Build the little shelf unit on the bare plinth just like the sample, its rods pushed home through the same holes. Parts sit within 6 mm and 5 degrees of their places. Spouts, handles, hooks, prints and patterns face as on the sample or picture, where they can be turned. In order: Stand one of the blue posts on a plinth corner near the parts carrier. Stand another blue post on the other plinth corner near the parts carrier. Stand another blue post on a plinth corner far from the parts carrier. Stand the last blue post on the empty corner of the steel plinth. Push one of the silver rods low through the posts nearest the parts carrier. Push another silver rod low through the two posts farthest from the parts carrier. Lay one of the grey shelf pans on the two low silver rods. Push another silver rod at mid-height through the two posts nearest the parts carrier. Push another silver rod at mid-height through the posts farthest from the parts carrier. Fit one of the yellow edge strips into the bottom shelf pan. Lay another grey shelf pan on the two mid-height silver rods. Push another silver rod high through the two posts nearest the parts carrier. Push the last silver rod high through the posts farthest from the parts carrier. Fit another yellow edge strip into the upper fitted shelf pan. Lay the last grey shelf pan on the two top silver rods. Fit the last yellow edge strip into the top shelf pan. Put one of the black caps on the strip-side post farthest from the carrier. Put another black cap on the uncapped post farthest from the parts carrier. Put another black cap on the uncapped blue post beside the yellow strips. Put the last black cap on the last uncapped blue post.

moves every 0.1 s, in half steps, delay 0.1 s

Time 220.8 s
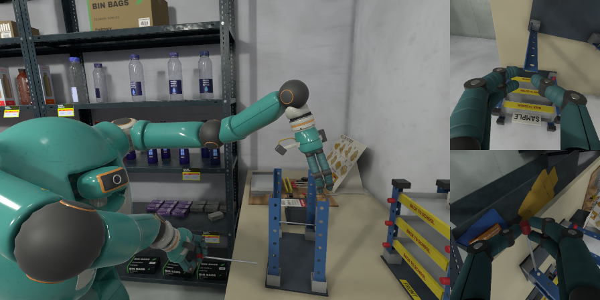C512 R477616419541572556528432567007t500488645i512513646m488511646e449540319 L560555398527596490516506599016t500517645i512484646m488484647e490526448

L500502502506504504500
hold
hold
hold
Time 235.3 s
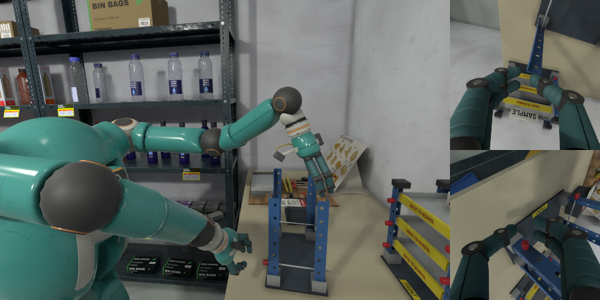C512 R511613413546569556522430568021t500480645i512519647m488519646e453529327 L560556397542588479501523597012t500515646i512486647m488486647e492540458

L488478506437458472500
L480474510427460474500
L470470515421464476500
L461468521417470480500
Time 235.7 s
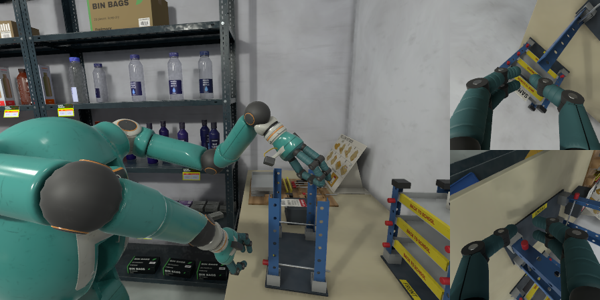C512 R511613413546569556522430568021t500480645i512519647m488519646e453529327 L557550399567560456485569571012t500515646i512486647m488486647e486562473

L453468525416476484500
L443470533416484486500
L431474540414490488500
L421480550412496488500
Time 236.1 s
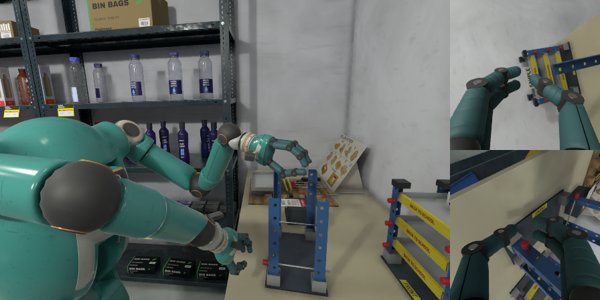C512 R511613412546569556522430568021t500480645i512519647m488519646e453529327 L544542406579518442488598513012t500515646i512486647m488486647e469588478

L411484558412502490500e352616494
L402492566414510490500
L396498571418516490500
L394508575424522490500
